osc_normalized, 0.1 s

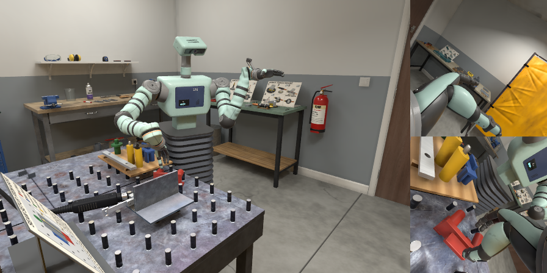R 484 -287 879, 7 12 -99, -84 55 1, 50, tips 13 8 105, 18 70 106, 4 70 106. L 532 258 1266, 88 -46 -8, -47 -88 -5, 81, tips 13 10 103, 18 -89 104, 3 -89 105. Base. Camera 1524 -559 1313, -87 40 -28, 42 91 -1

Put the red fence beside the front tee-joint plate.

[0.007, 0.009, -0.079, -0.003, -0.005, 0.000, -0.23, 0.000, 0.000, 0.000, 0.000, 0.000, 0.000, 0.000, 0.000, 0.000, 0.000, 0.000, 0.000, 0.000, 0.000, 0.000, -1.00, 0.000, 0.000, 0.000, 0.000, 0.000, 0.000, 0.000, 0.000, 0.000, 0.000, 0.000, 0.000]
